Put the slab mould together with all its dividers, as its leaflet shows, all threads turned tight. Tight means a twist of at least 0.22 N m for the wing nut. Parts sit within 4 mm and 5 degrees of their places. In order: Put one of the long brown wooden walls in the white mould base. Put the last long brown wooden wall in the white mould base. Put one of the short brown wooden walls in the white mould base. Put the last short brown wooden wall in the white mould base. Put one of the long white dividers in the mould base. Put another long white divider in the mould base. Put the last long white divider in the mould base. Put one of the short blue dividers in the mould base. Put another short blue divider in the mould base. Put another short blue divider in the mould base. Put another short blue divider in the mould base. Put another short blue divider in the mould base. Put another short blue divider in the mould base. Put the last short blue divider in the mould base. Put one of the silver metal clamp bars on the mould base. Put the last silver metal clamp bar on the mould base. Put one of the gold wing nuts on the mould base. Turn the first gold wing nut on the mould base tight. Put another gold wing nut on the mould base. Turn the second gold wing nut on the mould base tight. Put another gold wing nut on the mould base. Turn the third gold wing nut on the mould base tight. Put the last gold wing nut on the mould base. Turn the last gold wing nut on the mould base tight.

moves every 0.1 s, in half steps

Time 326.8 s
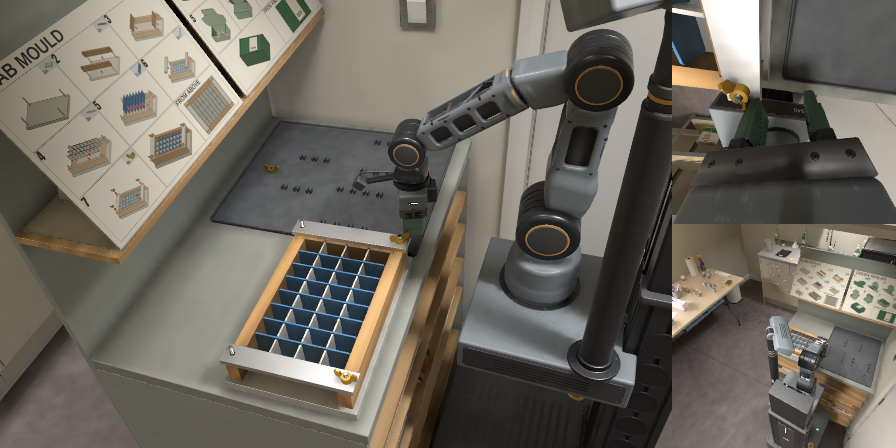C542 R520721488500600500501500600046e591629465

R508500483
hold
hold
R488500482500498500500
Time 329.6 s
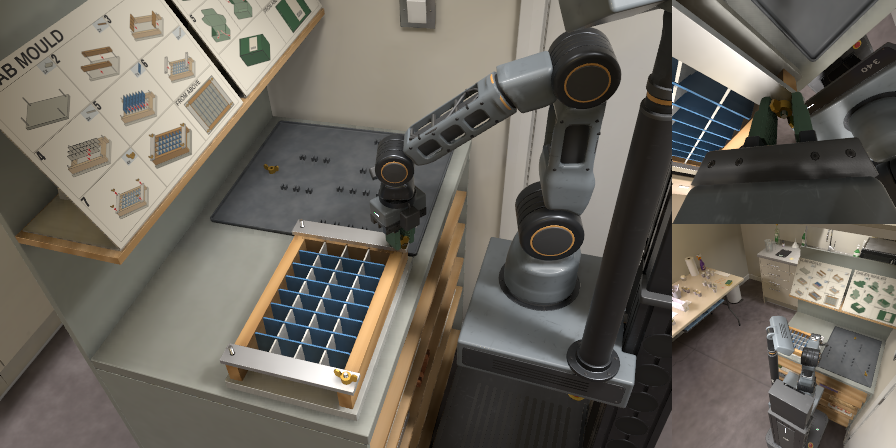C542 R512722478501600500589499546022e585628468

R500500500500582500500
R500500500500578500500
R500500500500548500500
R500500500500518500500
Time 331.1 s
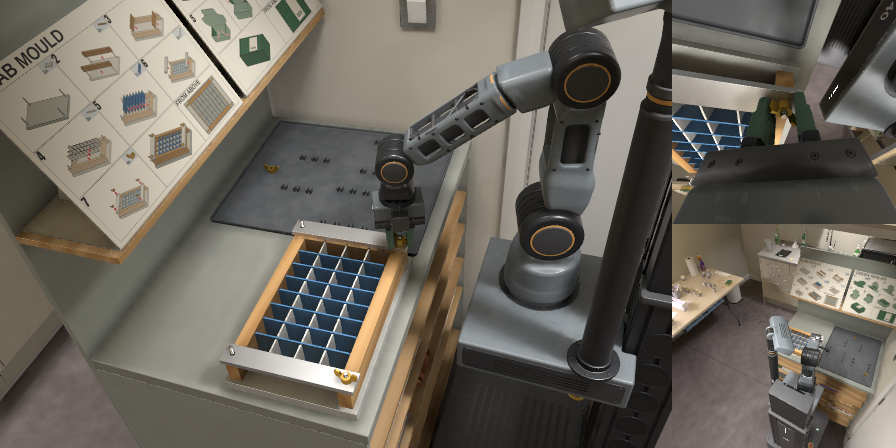C542 R512722478501600500600499504027e585628468

hold
R500500500
hold
hold
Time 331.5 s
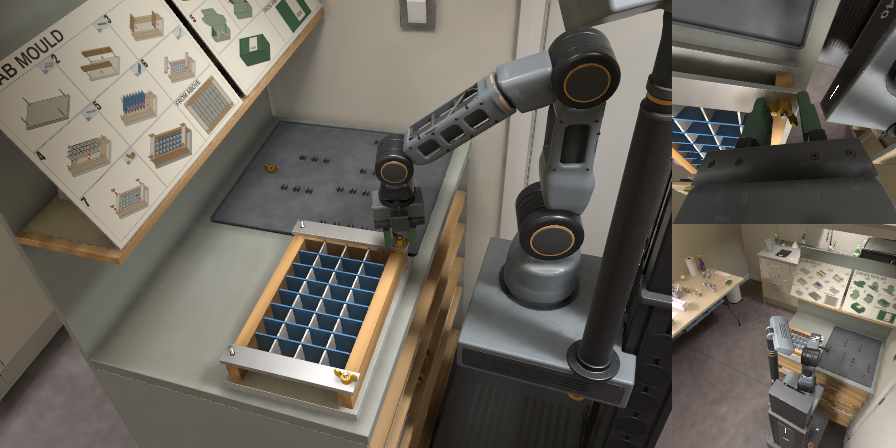C542 R512722478501600500600499502035e585628468

R500470500
R501444504500498500504
R506452531500486500500
R510474562500476500500
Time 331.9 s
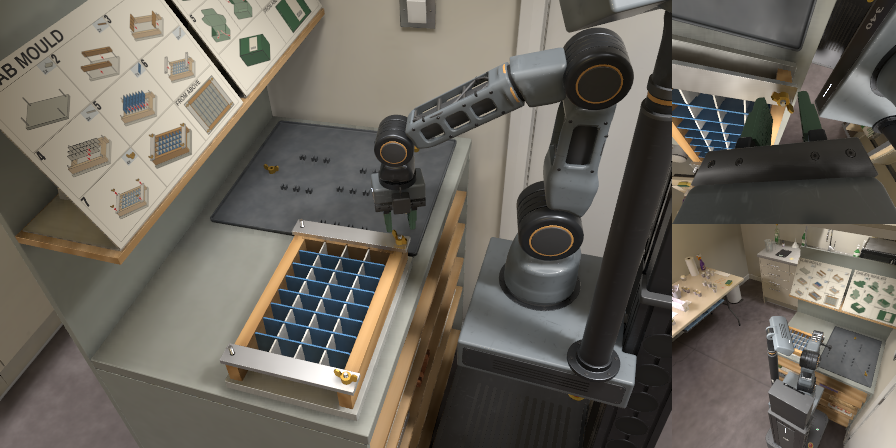C542 R513713483501600500600499509035e589629467

R513498583500468500500
R517516595500462500500
R518524601502460500500
R518524601502460500500
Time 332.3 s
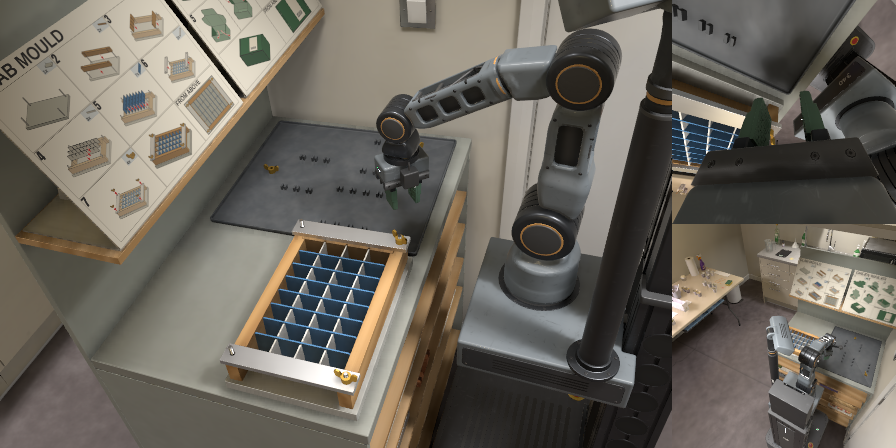C542 R517716503501600500593500536039e585628467

R518522601502460500500
R516524601502460500500
R516524601502460500500
R518524603502460498500
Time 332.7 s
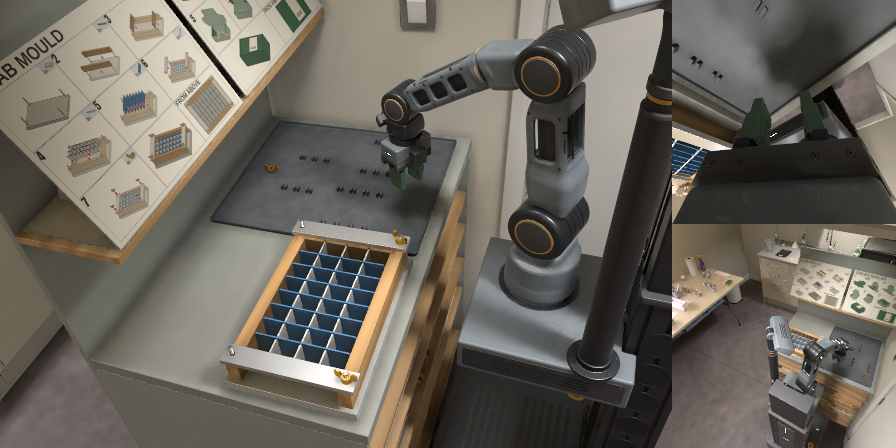C542 R521721525500600499578500562039e576629473

R518524601502460498500
R516524601500460500500
R516524601500460500500
R518524601502460500500
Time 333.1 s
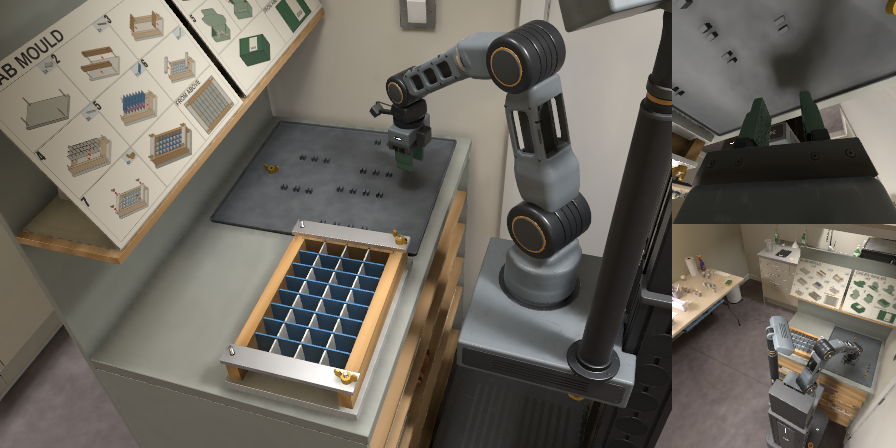C542 R525726548501600499556501583039e568632487

R518524601502460500500
R516524601502460500500
R516524601502460500500
R517522597502462500500
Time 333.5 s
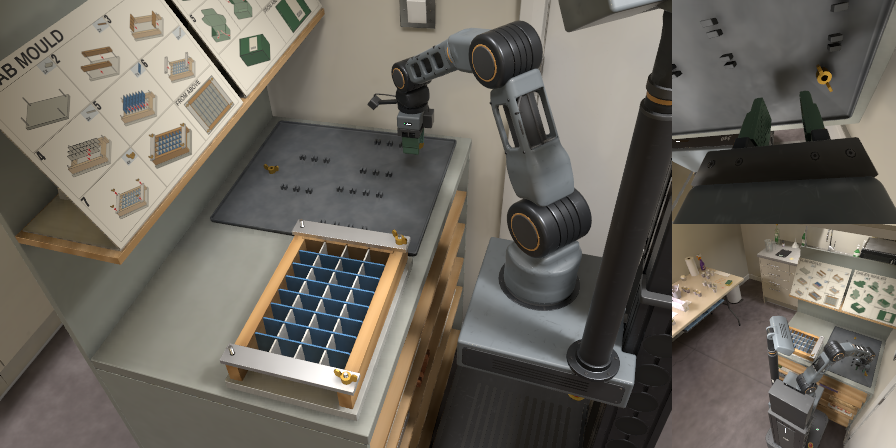C542 R529731570500600499528501596039e563638502

R513520581502468498500
R510516560502476498500
R506508533502486500500
hold
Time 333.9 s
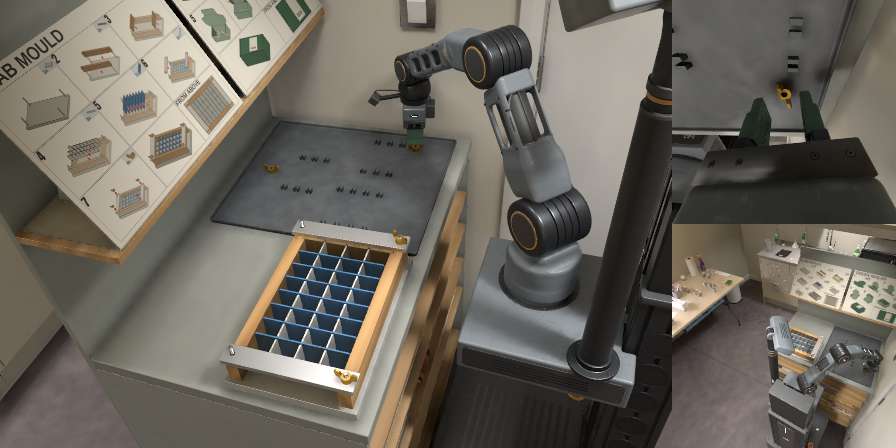C542 R531734581501600499513501599039e562644511

hold
R498500500
hold
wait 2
R500526500
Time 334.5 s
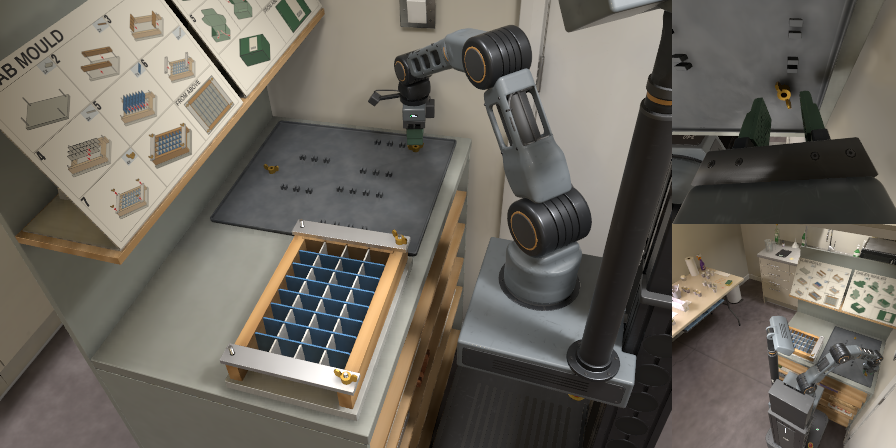C542 R531734581501600500514500599039e561644512

R500548500
R498542500
R498524500
R500512500
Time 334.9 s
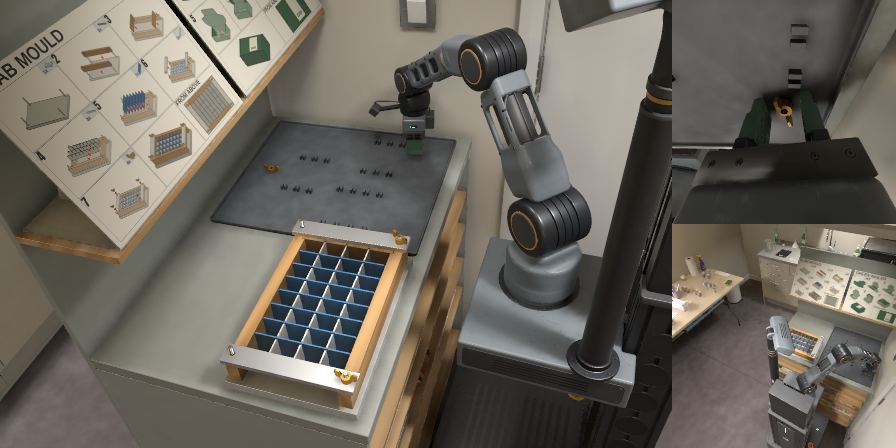C542 R530742580501600500514500599039e560647514

hold
hold
R500500500500500500462
R500500500
